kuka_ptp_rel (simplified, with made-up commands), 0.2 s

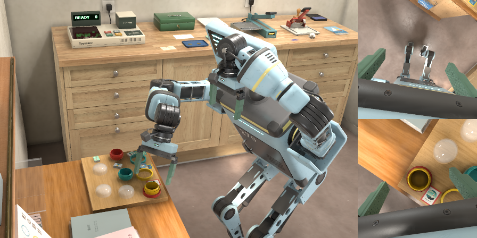R joints 136 8 -82 72 -99 81 37, 653 31 86, 40 21 -89, 46 -89 0, 110. L joints 170 22 -83 82 130 -115 73, 422 97 307, 0 0 -100, 0 -100 0, 110. Torso joints 257. Camera 1266 950 934, -53 -69 -49, -81 59 5

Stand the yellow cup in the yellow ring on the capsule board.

R: PTP_REL {A1 -0.04, A2 -0.14, A3 -0.08, A4 -0.27, A5 -0.06, A6 0.04, A7 0.06}
